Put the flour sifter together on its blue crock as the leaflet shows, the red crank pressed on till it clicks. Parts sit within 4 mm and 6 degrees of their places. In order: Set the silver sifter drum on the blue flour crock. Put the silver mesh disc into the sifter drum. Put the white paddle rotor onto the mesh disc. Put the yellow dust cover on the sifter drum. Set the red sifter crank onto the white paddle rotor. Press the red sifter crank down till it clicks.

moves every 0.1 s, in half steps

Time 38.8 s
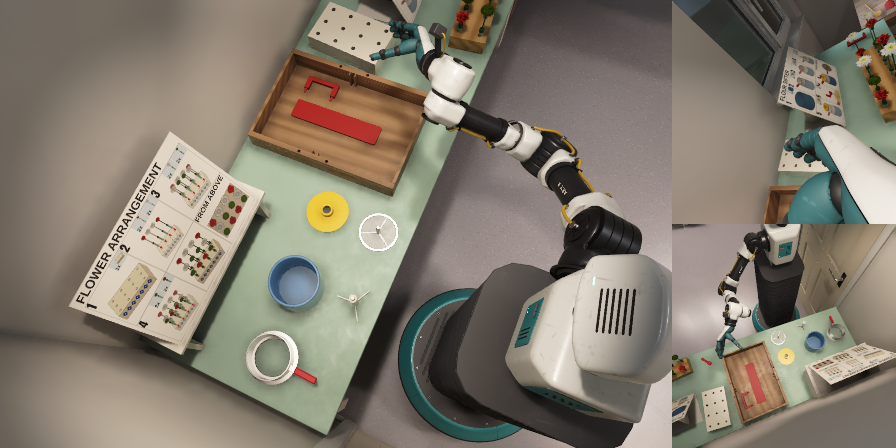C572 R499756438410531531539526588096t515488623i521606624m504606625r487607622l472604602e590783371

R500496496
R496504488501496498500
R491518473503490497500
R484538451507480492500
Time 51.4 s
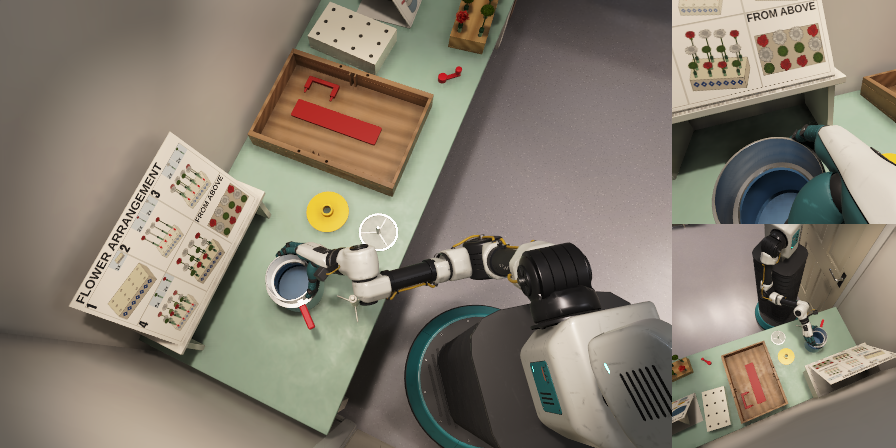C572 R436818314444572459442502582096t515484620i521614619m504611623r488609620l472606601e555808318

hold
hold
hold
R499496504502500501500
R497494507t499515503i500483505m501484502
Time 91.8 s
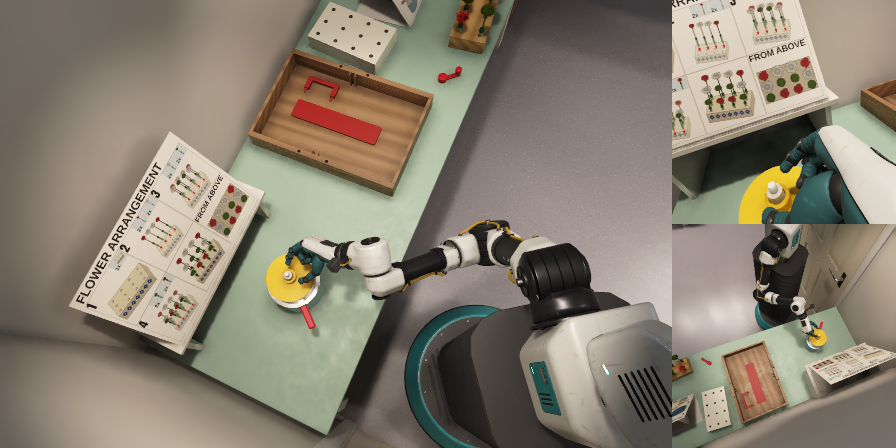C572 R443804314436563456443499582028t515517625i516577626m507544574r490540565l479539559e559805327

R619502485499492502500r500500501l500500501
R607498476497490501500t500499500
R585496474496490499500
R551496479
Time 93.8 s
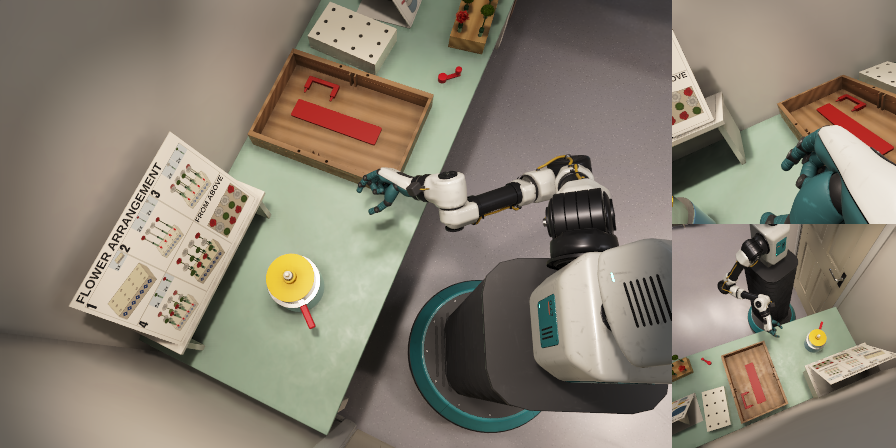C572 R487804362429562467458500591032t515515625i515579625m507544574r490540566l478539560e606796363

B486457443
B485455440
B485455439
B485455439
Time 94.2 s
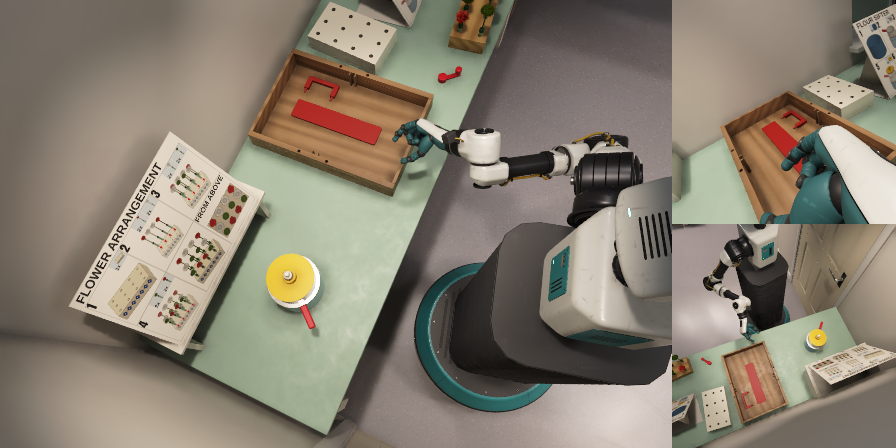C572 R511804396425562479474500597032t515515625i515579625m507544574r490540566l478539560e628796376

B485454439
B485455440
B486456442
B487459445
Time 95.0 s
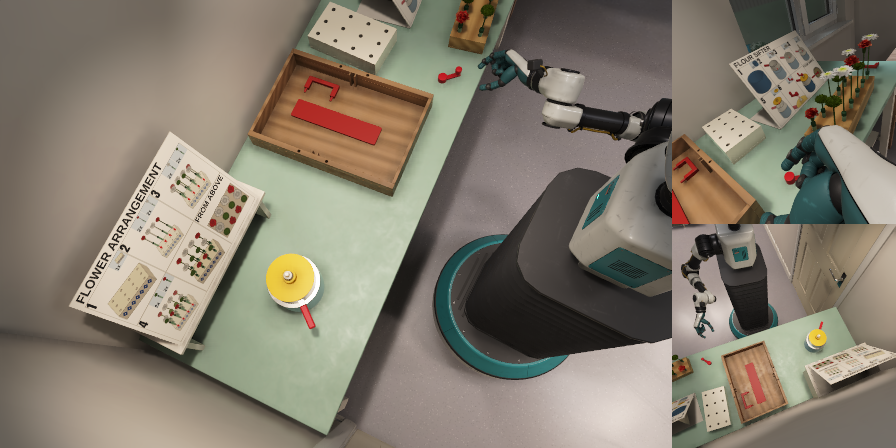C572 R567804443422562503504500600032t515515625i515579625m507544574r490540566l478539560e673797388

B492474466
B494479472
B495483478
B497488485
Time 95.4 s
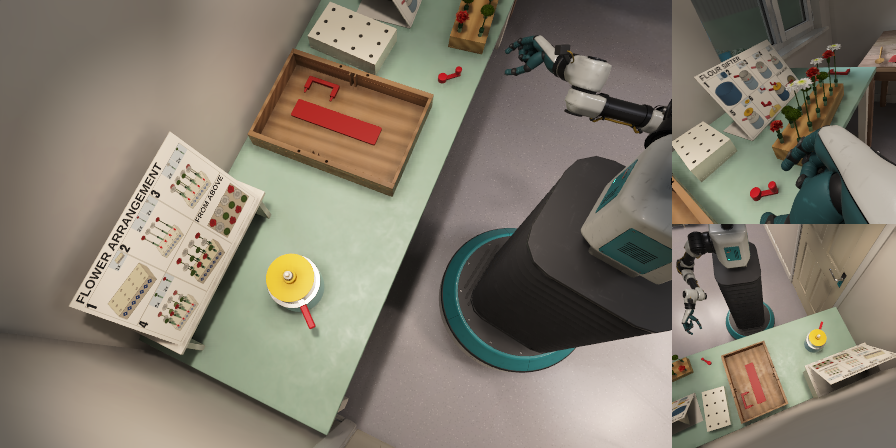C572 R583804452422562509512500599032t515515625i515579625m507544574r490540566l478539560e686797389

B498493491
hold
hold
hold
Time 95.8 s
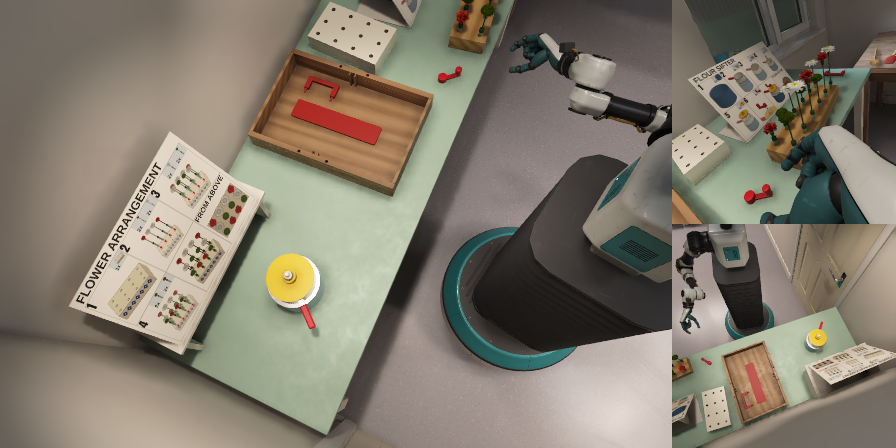C572 R585804453422562510513500599032t515515625i515579625m507544574r490540566l478539560e688797389

hold
hold
hold
hold
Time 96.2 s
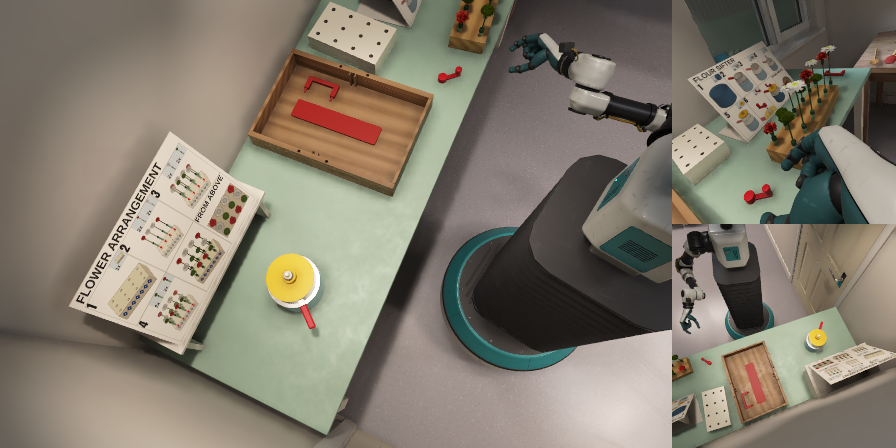C572 R585804453422562510513500599032t515515625i515579625m507544574r490540566l478539560e689796390

hold
R488514508500498500500
R480532520500494500500
R467558537500490500500
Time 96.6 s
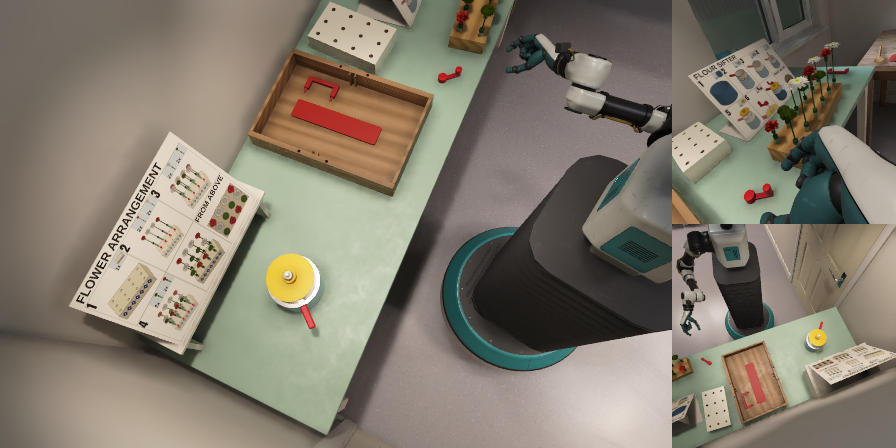C572 R583808455422562508511500599032t515515625i515579625m507544574r490540566l478539560e687798389

R461572547499488502500
R456582554499488502500
R455584556501486503500
R454584555502486501500
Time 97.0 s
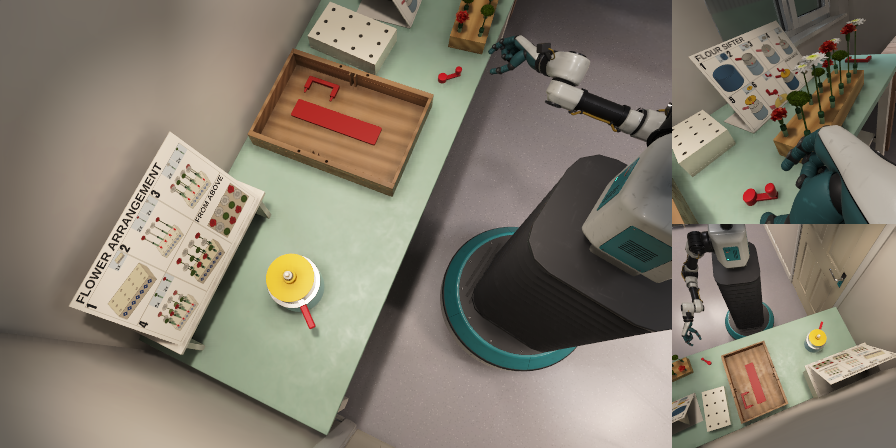C572 R575823465421561501502500600032t515515625i515579625m507544574r490540566l478539560e676803389

R456584554502486501500
R456584554499488502500
R459582553499488502500
R464568544500490500500
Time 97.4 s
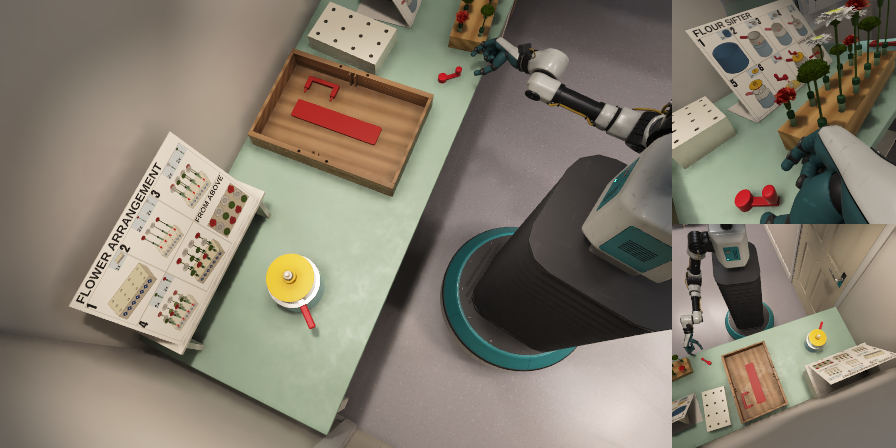C572 R567840475420560494493500600032t515515625i515579625m507544574r490540566l478539560e662807393

R473548532502492501500
R485526518
hold
hold
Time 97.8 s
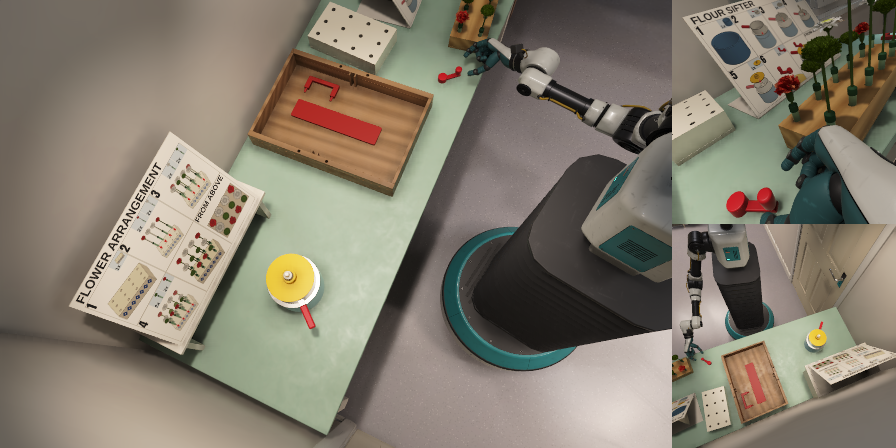C572 R564845479420560492490500600032t515515625i515579625m507544574r490540566l478539560e656807396

hold
hold
R481514495499500497500t500506500i500490500
R464532493
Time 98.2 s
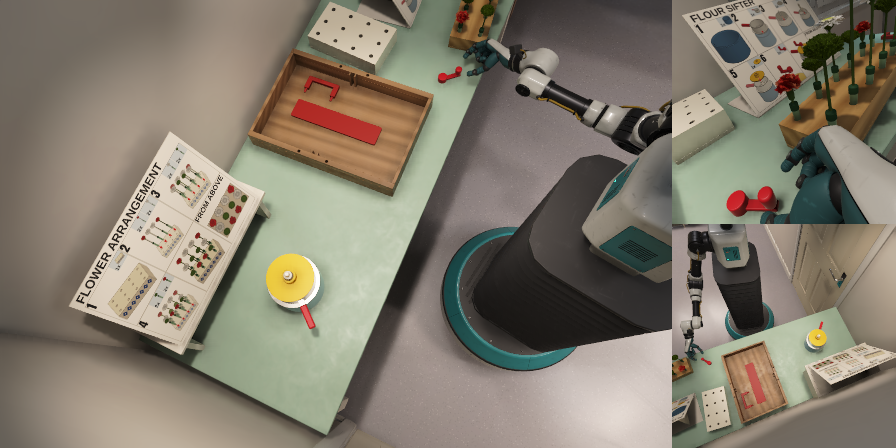C572 R562846478421560492490500600027t515517625i515574625m507544574r490540566l478539560e655807395

R458536493i500495500
R468528494t500505500i500497500
R482514496t500502500
Rt500506499i500493499m500500499r500500499l500500499
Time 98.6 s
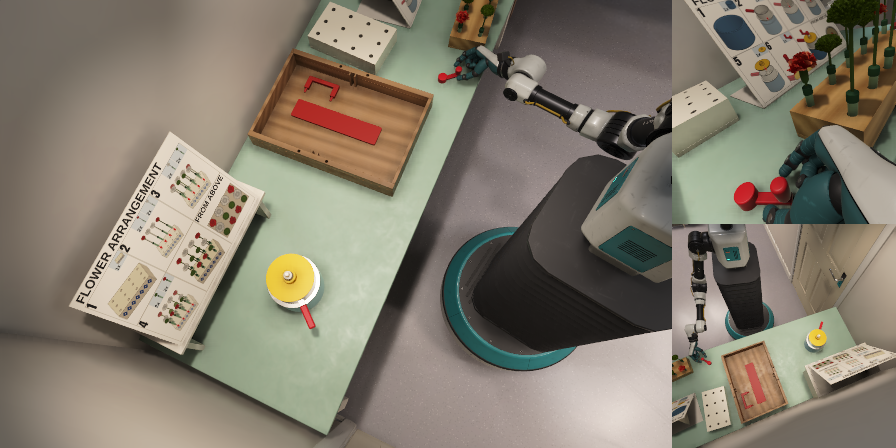C572 R557852478421561492490501600019t515522625i515570625m507544574r490540566l478539560e646808394

Rt500503499i500497499m499500500r499500500l501500500
Rt500509498i501492498m500500499r500500499l501500499
Rt499500500i500503500m500500501r500500501l500500501
Rt500498501
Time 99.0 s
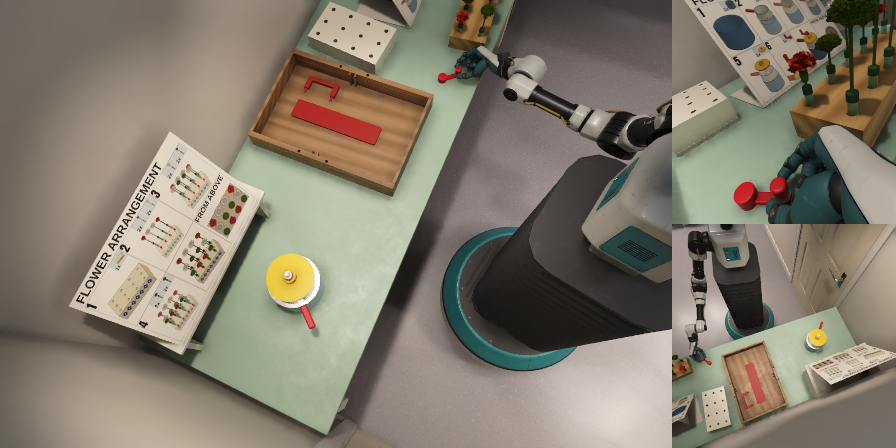C572 R557852478421561492490500600012t515528624i516566624m506543574r490540566l479539559e646808394

Rt500500501i499501501
Rt500504501
hold
Rt500506500i500496501
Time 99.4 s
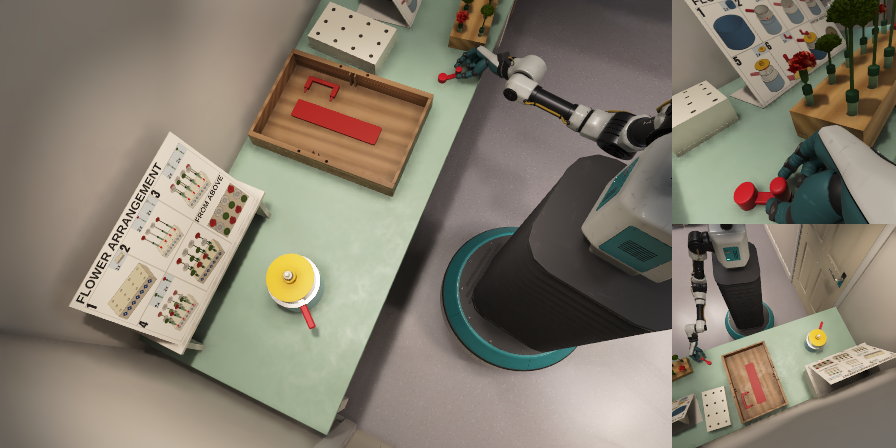C572 R557852478421561492490500600010t515530625i515566625m506544574r490540566l478539560e646808394

Rt500506499i500496500
Rt500506499i500495500
Rt500502499i500497499
Rt501506498i502492498m500500499r500500499l501500499
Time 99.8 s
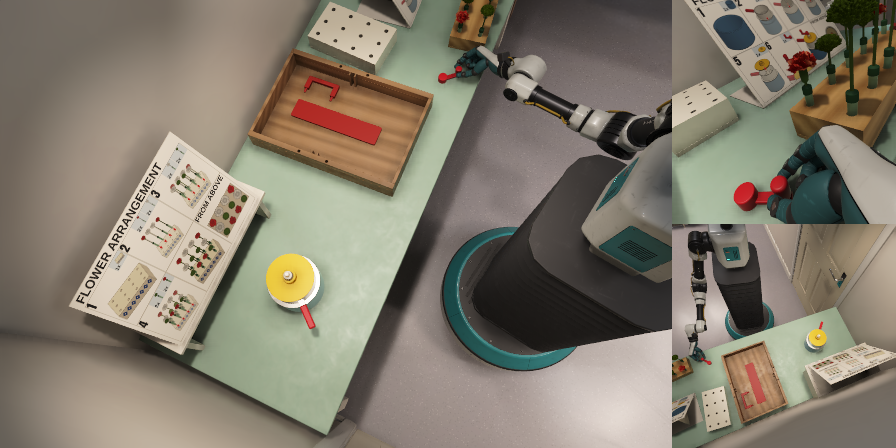C572 R557852478421561492490500600006t515533624i515563626m506544574r490540566l478539560e646808394

Rt501512496i502487496m500500497r500500497l501500497
Rt501515495i502485495
Rm500500497r500500497l501500497
Rm500500497r500500497l501500497
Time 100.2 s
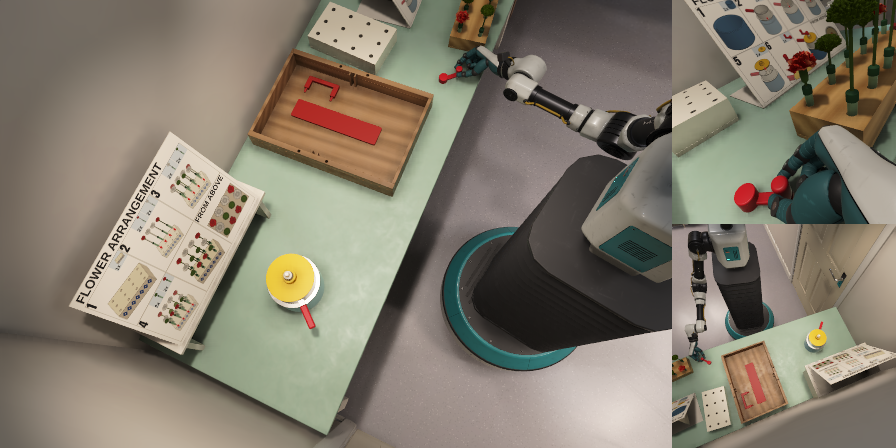C572 R557852478421561492490500600004t515534624i515562625m507544571r490540563l479539557e646808394

Rt502513496m500500497r500500497
Rm500500497r500500497l500500498
Rm500500497r500500497l500500498
hold
R498490499m500500497r500501498l500501498
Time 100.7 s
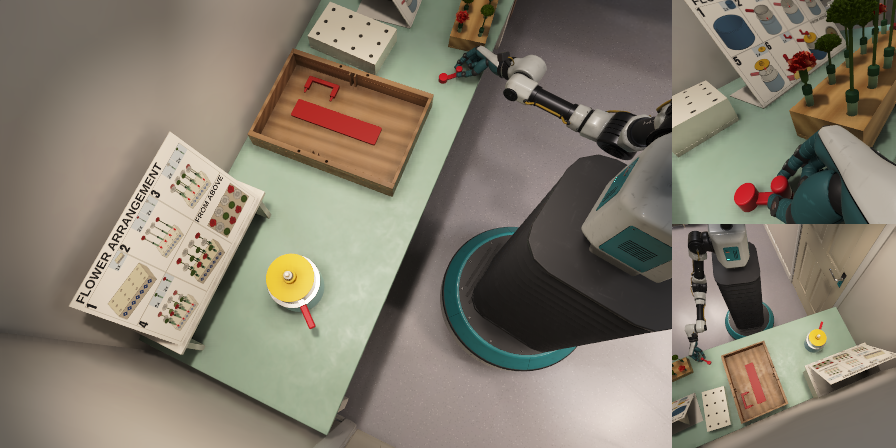C572 R557852478421561492490500600004t515534624i515562625m507544567r491540559l479539553e646808394

R498472499
R500446500m500500497r500501498
R501418498500498500500
R501398496500494500500m500501498r499501499l500501499
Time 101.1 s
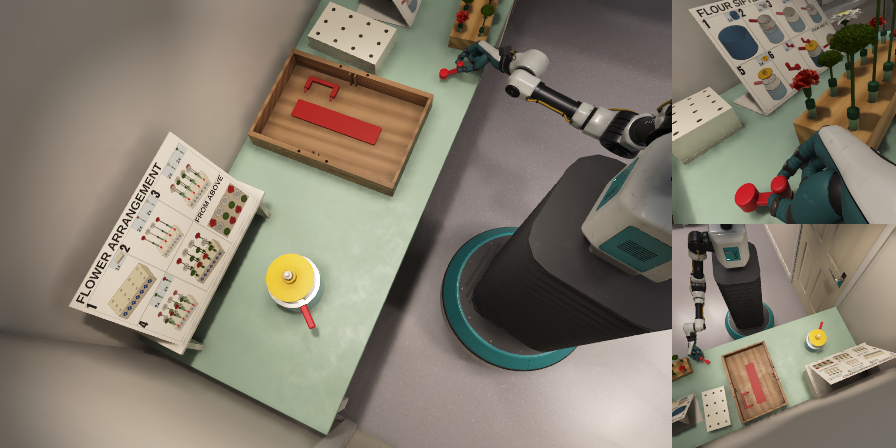C572 R557844478421561492490501600004t515534624i515562625m507544564r491541557l479540552e649808395

R501384496500490500500
R502380494500486500500
R502378494499482502500r500502499l500501499
R503378493499476502500
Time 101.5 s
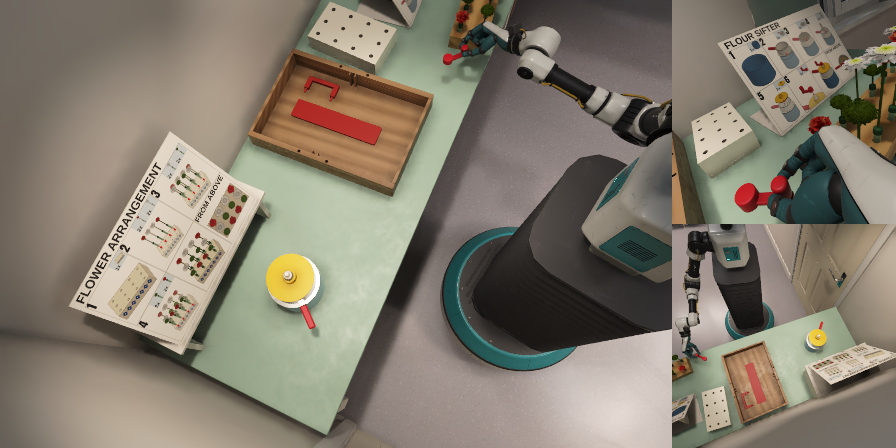C572 R557822477422561486483501598005t515534624i515562625m507545563r490542556l478541551e656804402

R503374493500470500500
R505374491500466500500
R505372491500464500500
R505378491500466500500
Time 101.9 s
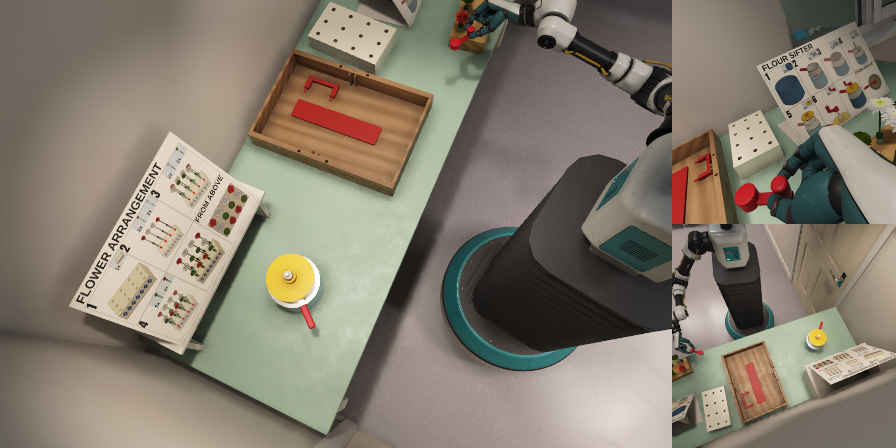C572 R559799475426560470463500593005t515534624i515562625m507545563r490543556l478542551e665791418

R504400491500470500500
R503428493500478500500
R500462494
hold
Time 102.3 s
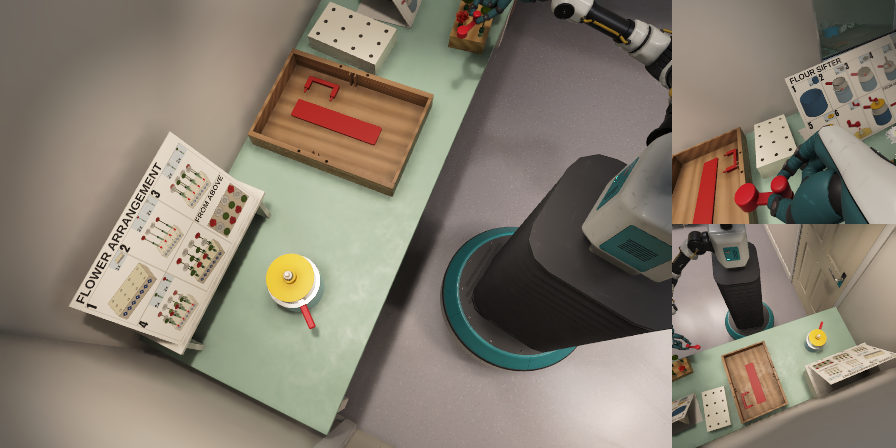C572 R560785474432561459449501586005t515534624i515562625m507545563r490543556l478542551e669780427

R499496497
hold
hold
B501502504
B503508513
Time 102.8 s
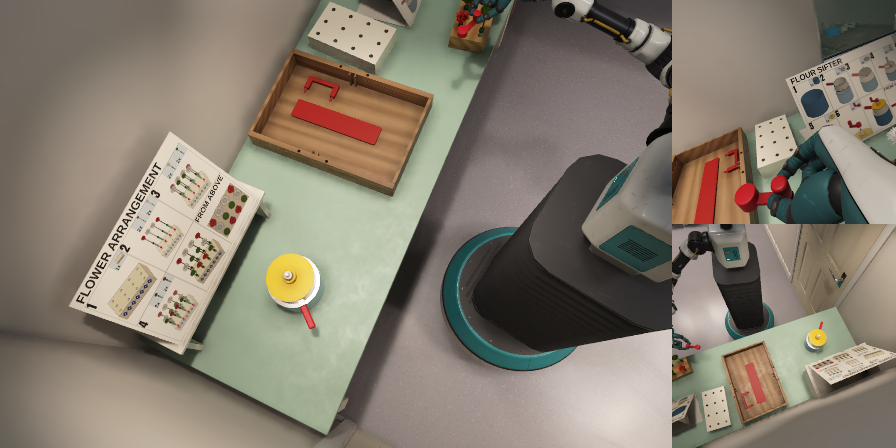C572 R559784474432560459449501586005t515534624i515562625m507545563r490543556l478542551e669780427

B506515525
R491498495500500500500 B508522537
B511528548
B513534557
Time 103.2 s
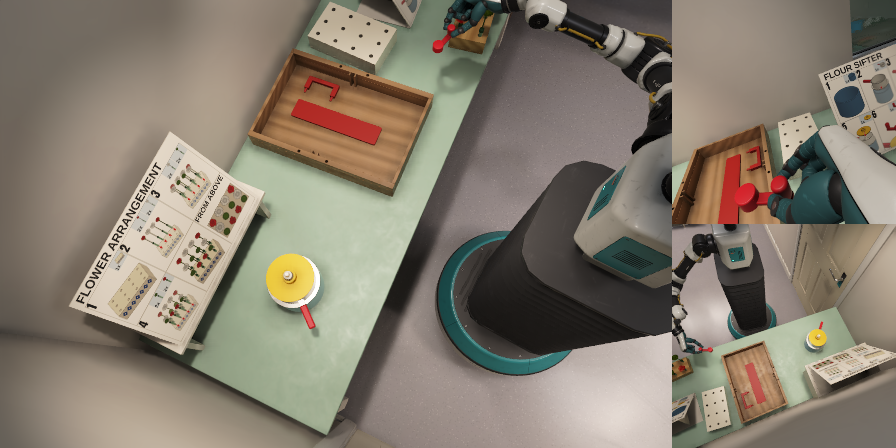C572 R538785462436560453441501581005t515534624i515562625m507545563r490543556l478542551e651780426

B514538565
B515542571
B516546578
B516548581
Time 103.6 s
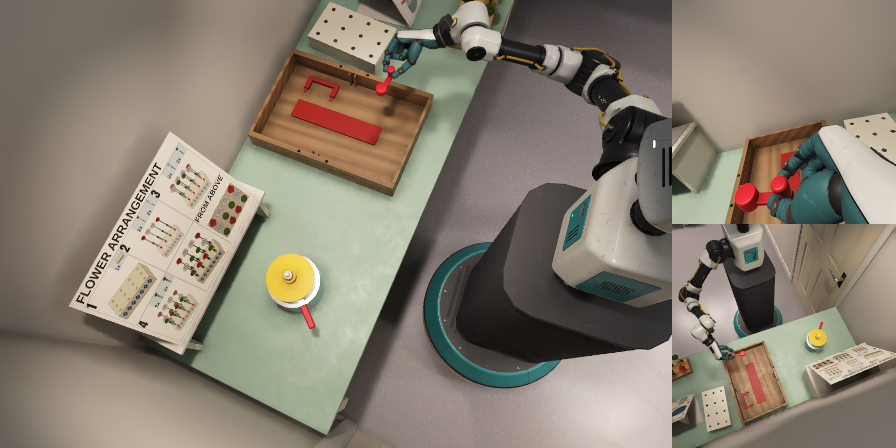C572 R498785432447560441426501567005t515534624i515562625m507545563r490543556l478542551e616780420

B516548582
B517548582
B517548581
B516547579
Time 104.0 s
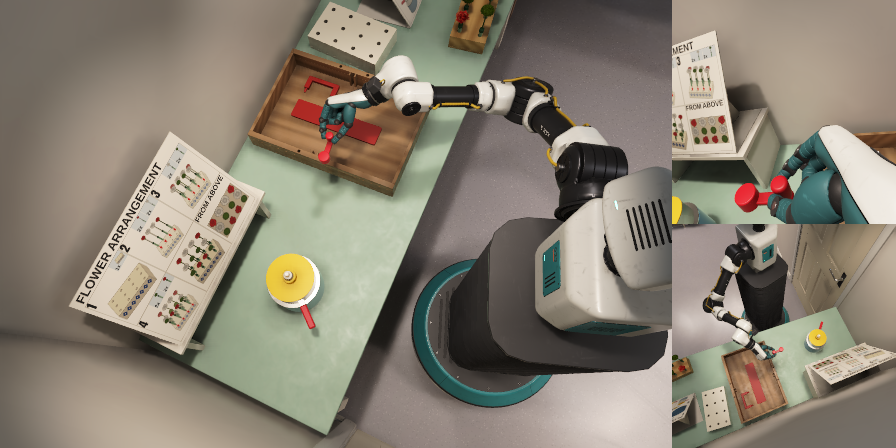C572 R459785387462560430412501548005t515534624i515562625m507545563r490543556l478542551e578780403

B514543572
R505494498 B514539566
B512534558
B511528549
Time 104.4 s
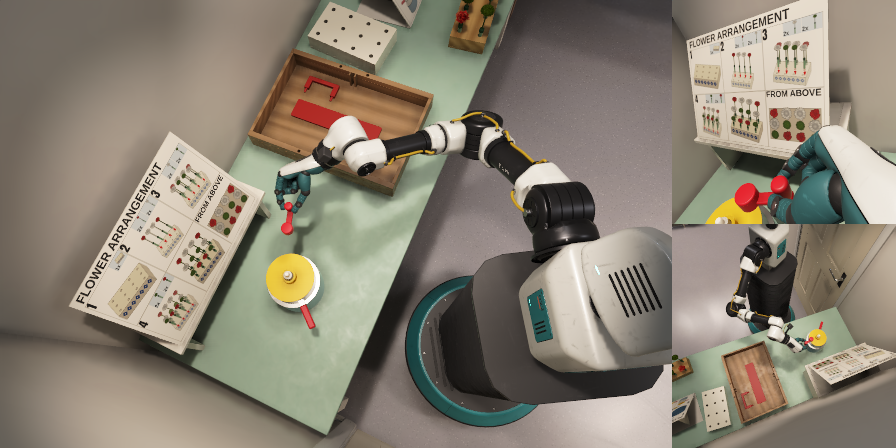C572 R437784344476560424405501530005t515534624i515562625m507545563r490543556l478542551e550779384

B508522538
B506516527
B503509516
hold
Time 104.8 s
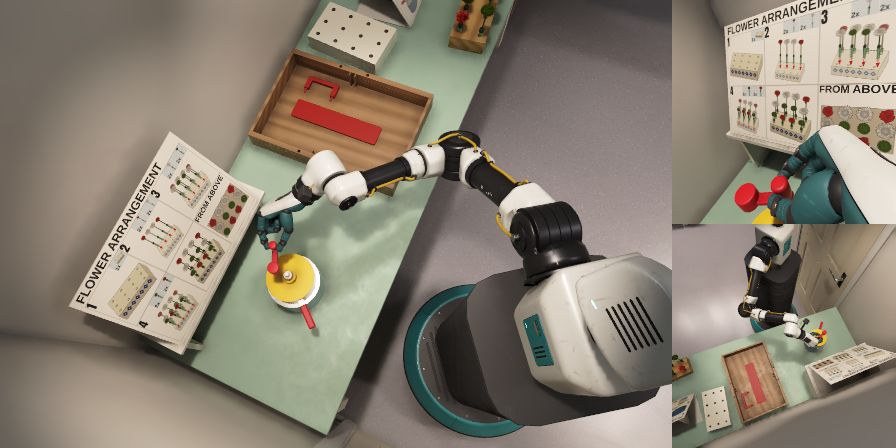C572 R430785324483560422402501522005t515534624i515562625m507545563r490543556l478542551e539779373

hold
hold
hold
hold
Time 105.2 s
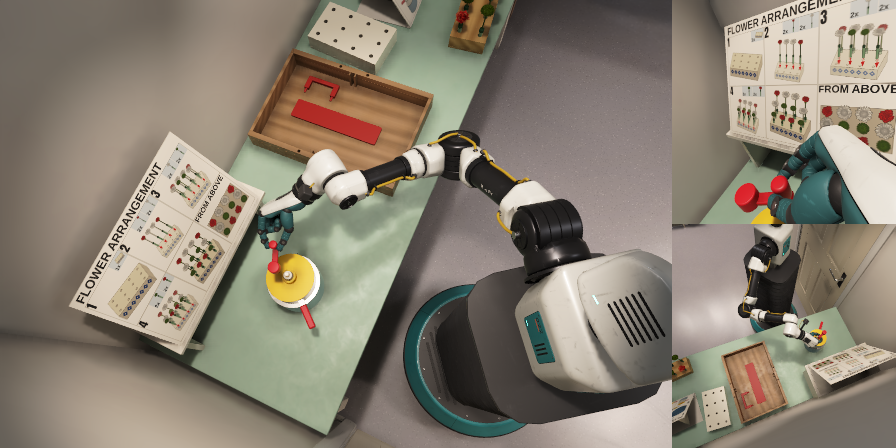C572 R430785326483560422402501522005t515534624i515562625m507545563r490543556l478542551e539779373

R506522496500486500500
R509550499497474501500
R509574504495476502500
R506578502497486503500
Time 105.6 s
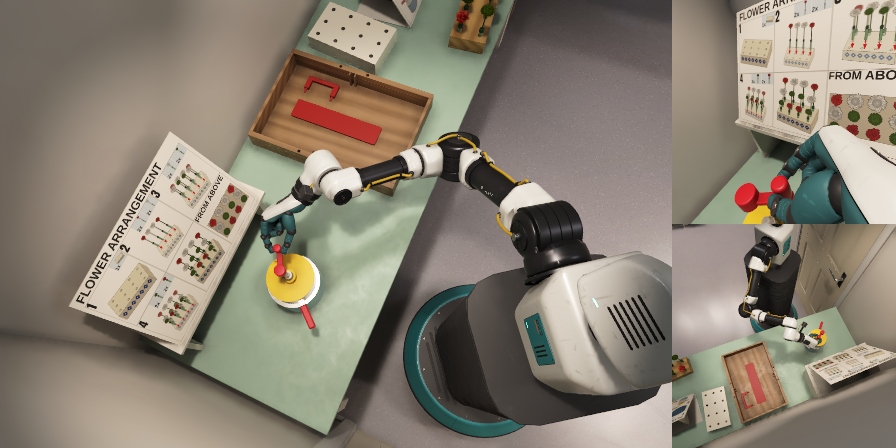C572 R431793325492559420401500510005t515534624i515562625m507545563r490543556l478542551e539780373

R504556500
R503524497
hold
hold
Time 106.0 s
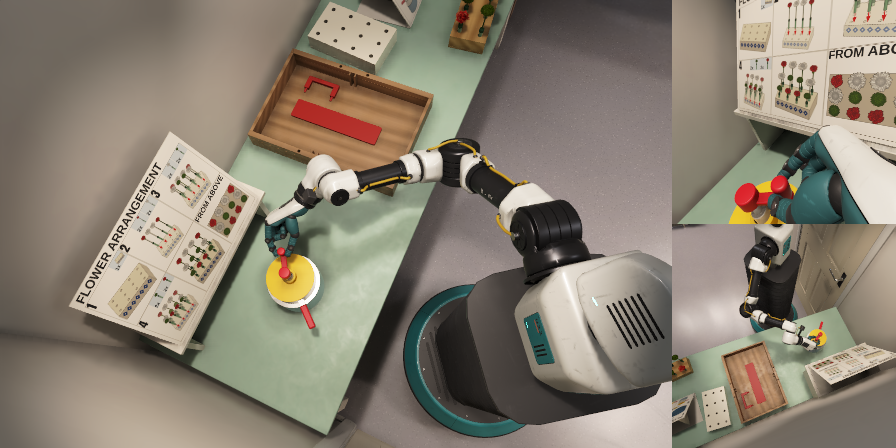C572 R432800325493559419400500508005t515534624i515562625m507545563r490543556l478542551e540783370

hold
hold
R501500498499500497500
R501504498
R501510498
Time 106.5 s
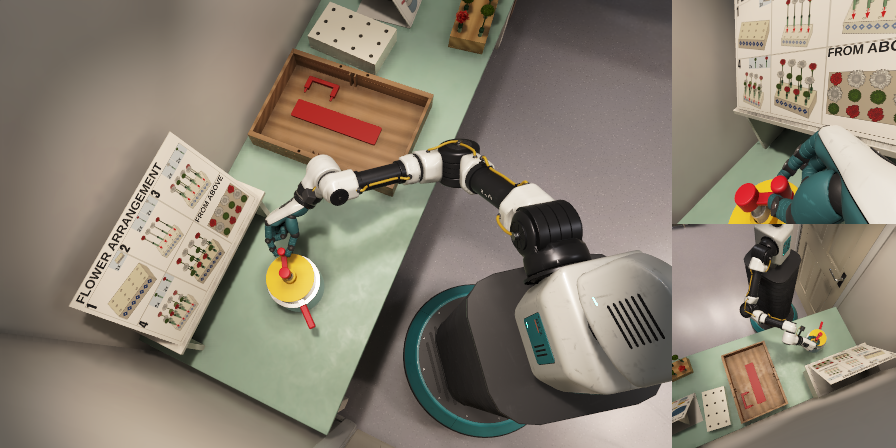C572 R432801325494558419400501508005t515534624i515562625m507545563r490543556l478542551e540783370

R501514498
R501518498
R501518498
R501514498
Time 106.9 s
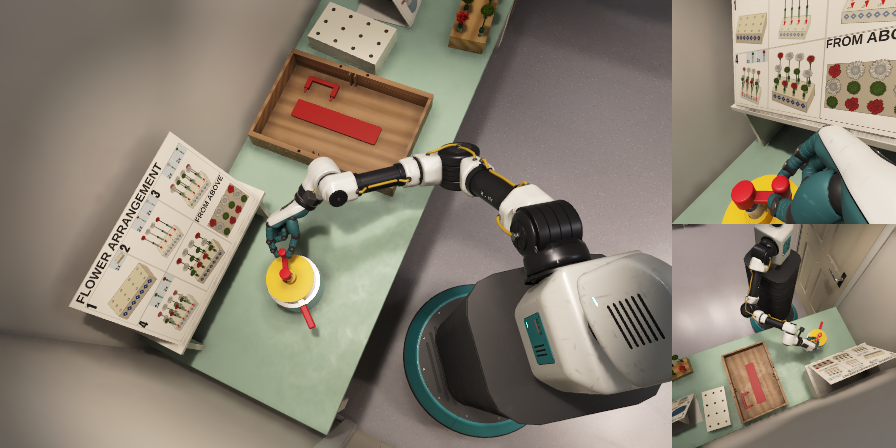C572 R432805326494558419400501508005t515534624i515562625m507545563r490543556l478542551e540785369

R501510496
R501504496
Rt502512497i502488497
Rt502513496i502487496
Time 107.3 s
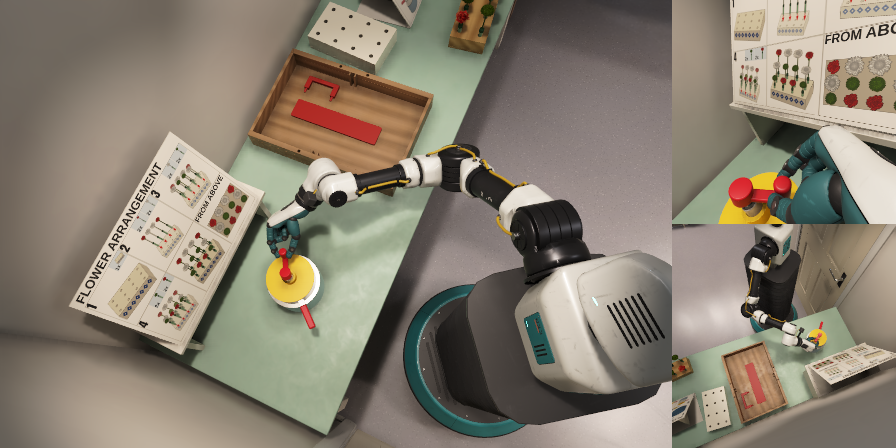C572 R432806326494558419400501508004t516534624i515562625m507545563r490543556l478542551e540785368

Rt502508498i501491498
Rt502509497i502489496
R501494496t502512496i502487495
R501490496t501510497i502488496
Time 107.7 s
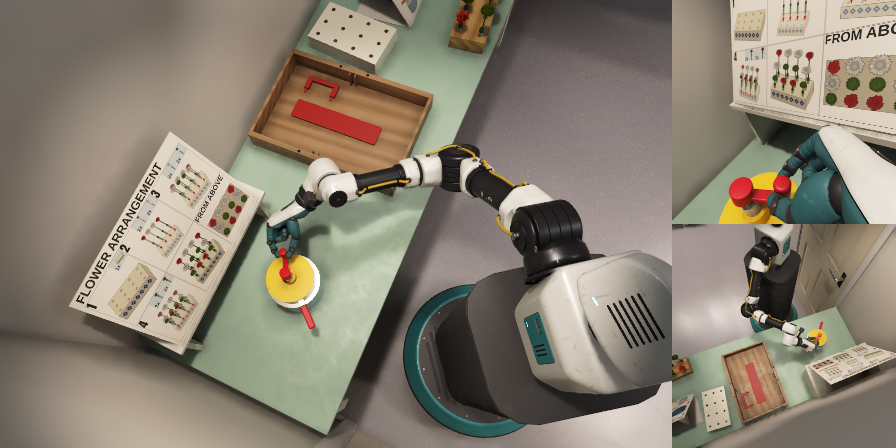C572 R432806326494558419400501508004t516534624i515561625m507545563r490543556l478542551e540785368

R501488496t501506498i501493498
Rt500505499i500495499m500500501r500500501l500500501
Rl501499501
Ri501494499m500500502
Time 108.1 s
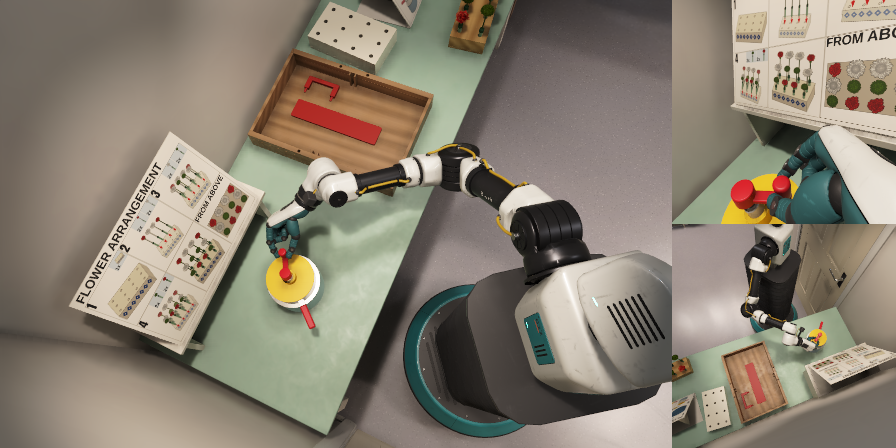C572 R432805325494558419400501508005t516534624i515562625m507545563r490543557l478541551e540785369

Rr500499501l501499501
R501494498
R502488494508500501500
R503480493518500504500
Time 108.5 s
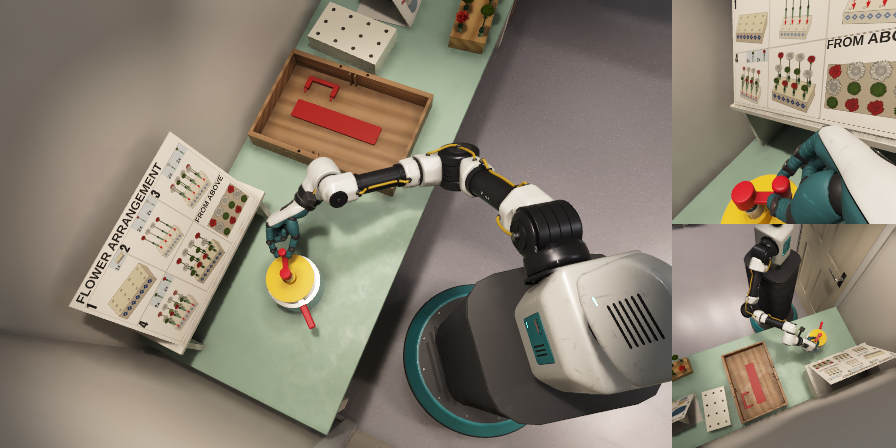C572 R432804325494561421400500508005t516533624i516562626m507545564r490542558l479541552e540785369

R504474489526500505500
R504474491526500505500
R503482493
R501490496507500503500
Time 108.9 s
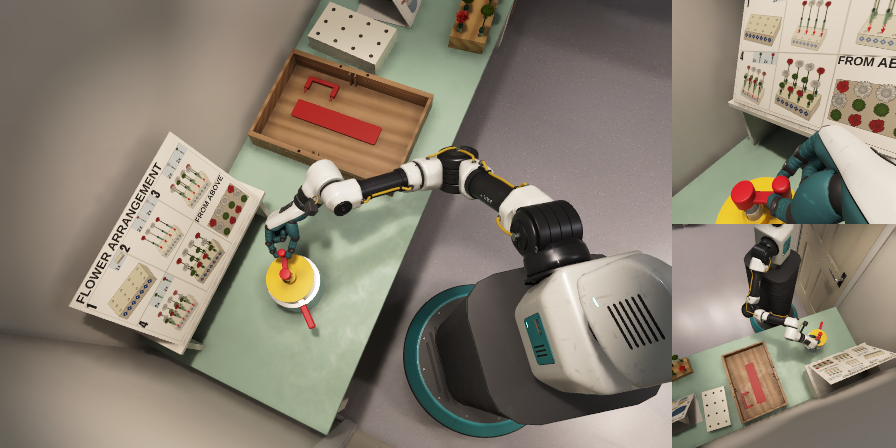C572 R432801324492570429400496508005t516533624i516562626m507545564r490542558l479541552e539786367

hold
hold
hold
R500500496498500499500
R500504496496500499500
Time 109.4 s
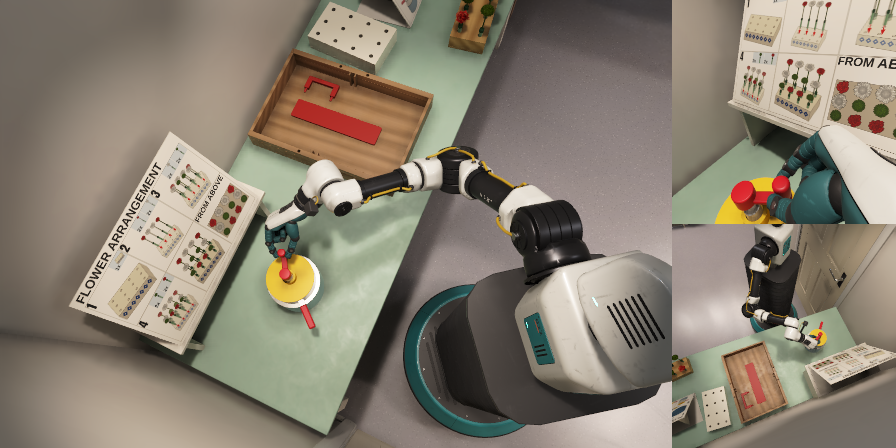C572 R432801324491570429400496508005t516533624i516562626m507545564r490542558l479541552e539786367

R499510497494500500500
R500514500
R501516498
R501514496
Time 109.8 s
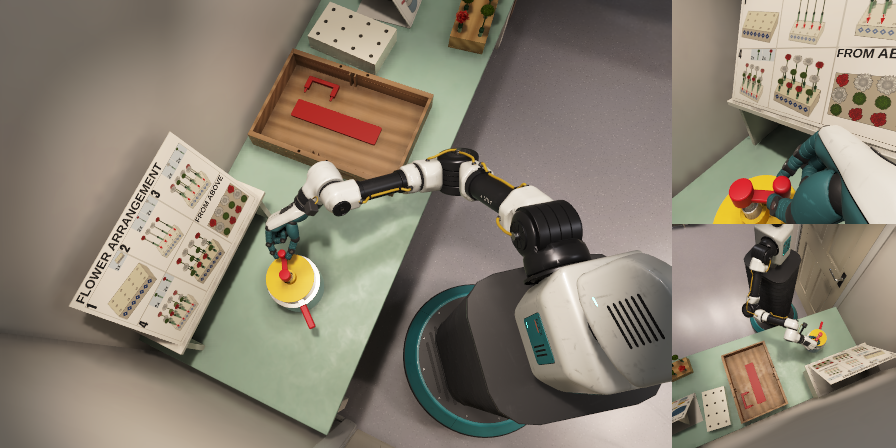C572 R431804324491568428400496508005t516533624i516562626m507545564r490542558l479541552e540787366

R501512496
R501510498
hold
hold
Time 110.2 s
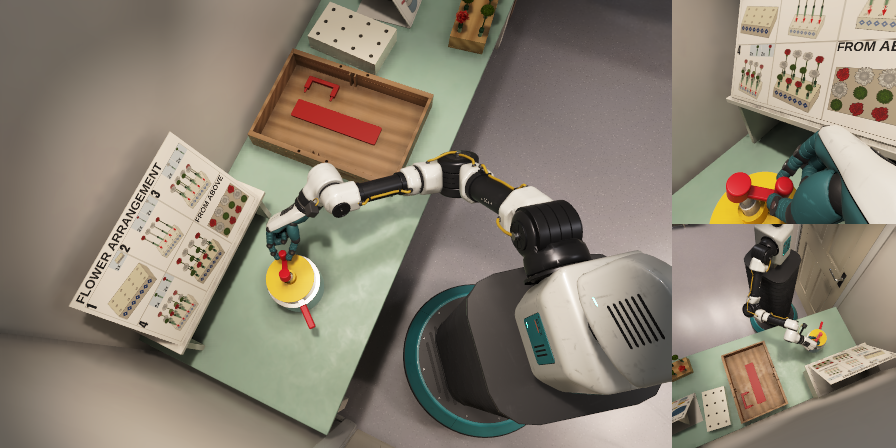C572 R431806324491568428400496508005t516534624i516562626m507545564r490542558l479541552e540788365

hold
R503492499
R503488499
R501488498
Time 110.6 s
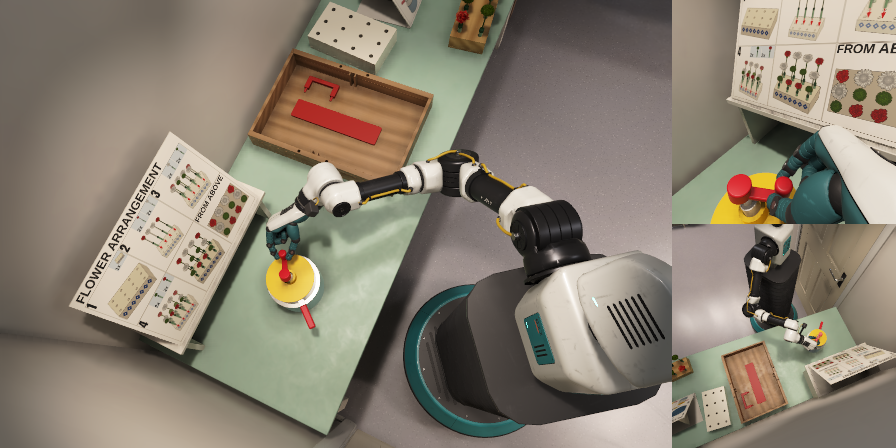C572 R431805324491568428400496508005t516534624i516562626m507545565r490542558l479541552e540788366

hold
R501496496
hold
hold
hold
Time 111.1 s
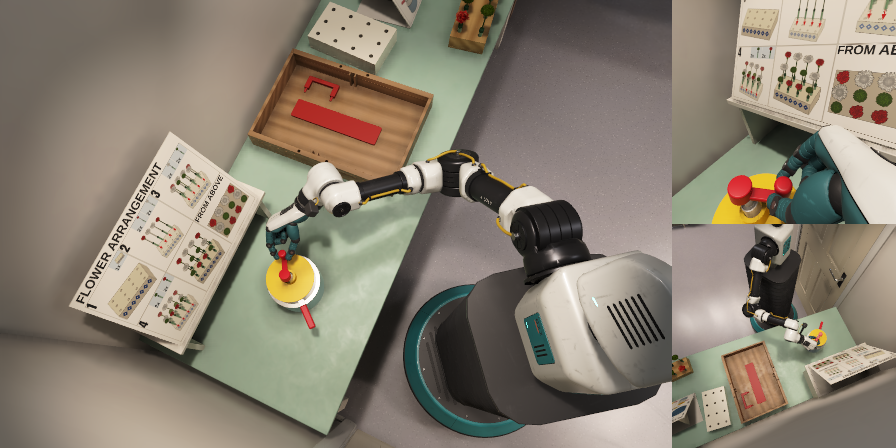C572 R431805324491568428400496508005t516534624i516562626m507545565r490542558l479541552e540788366

R501488496513500499500
R502478494526500499500
R501470492534500500500
R501472492534500500500
